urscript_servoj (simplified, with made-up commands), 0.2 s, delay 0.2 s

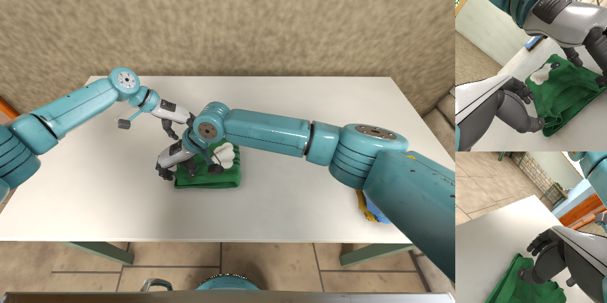R joints 69 3 -85 77 76 -52 -24, 419 133 853, 1 0 -100, -3 100 0, 41, tips 15 19 124, 21 75 125, 4 76 125. L joints 69 30 -71 61 108 -63 -72, 555 135 863, 1 -11 -99, -5 99 -11, 44, tips 15 -17 124, 21 -76 125, 4 -77 125. Torso joints 317. Base. Head 0 54. Camera 137 0 1362, 58 0 -81, 0 -100 0
right: servoj([1.2075, 0.0533, -1.4840, 1.3387, 1.3277, -0.9111, -0.4137])
right: rq_move(145)
right: set_thumb([0.015, 0.019, 0.124])
right: set_index([0.021, 0.075, 0.125])
right: set_middle([0.004, 0.076, 0.125])
left: servoj([1.2033, 0.5211, -1.2393, 1.0593, 1.8826, -1.0980, -1.2487])
left: rq_move(138)
left: set_thumb([0.015, -0.017, 0.124])
left: set_index([0.021, -0.076, 0.125])
left: set_middle([0.004, -0.077, 0.125])
set_torso([0.317])
set_base([0.000, 0.000, 0.0000])
set_head([0.0010, 0.9503])

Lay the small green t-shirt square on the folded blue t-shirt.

right: servoj([1.2025, 0.0496, -1.4858, 1.3301, 1.3254, -0.9059, -0.4182])
left: servoj([1.1951, 0.5187, -1.2357, 1.0465, 1.8839, -1.0974, -1.2641])
left: rq_move(117)
left: set_thumb([0.015, -0.013, 0.124])
left: set_index([0.021, -0.080, 0.125])
left: set_middle([0.004, -0.081, 0.125])
set_base([0.000, 0.000, 0.0001])
